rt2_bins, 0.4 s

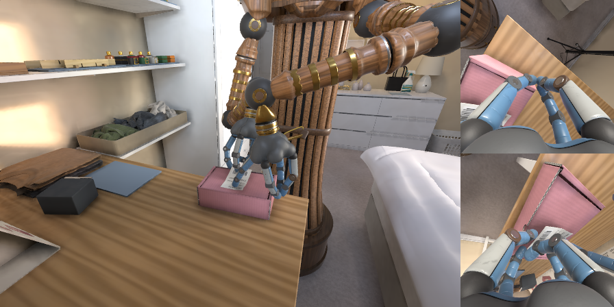R 550 -122 861, 36 -7 -93, 91 -19 36, 19, tips 0 -12 179, -21 0 142, 0 27 178, -50 0 179. L 653 28 867, 4 25 -97, 10 96 26, 135, tips 0 10 179, 13 -1 181, 0 -145 157, -13 0 181. Base. Camera 1193 98 1235, -84 -35 -42, -38 92 -1

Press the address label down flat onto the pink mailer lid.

0 115 127 128 131 142 129 230 128 128 128 128 128 128 128 128 128 128 128 128 128 128 128 128 128 128 97 128 128 128 128 128 128 129 128 129 128 128 128 128 128 128
